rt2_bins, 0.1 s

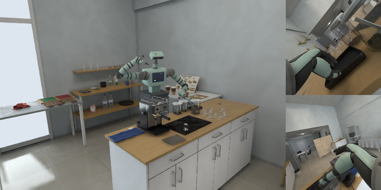R 308 -297 593, 76 53 -38, 62 -76 19, 81, tips 13 -10 103, 18 89 104, 3 90 105. L 449 253 53, 45 9 -89, -87 -18 -46, 20, tips 13 -23 105, 20 -55 105, 5 -56 105. Base. Camera 2293 -1378 784, -86 44 -24, 46 89 -3

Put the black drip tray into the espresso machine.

0 128 128 128 128 128 128 0 128 128 128 128 128 128 128 128 128 128 128 123 128 128 128 190 128 128 128 128 128 128 128 128 128 128 128 128
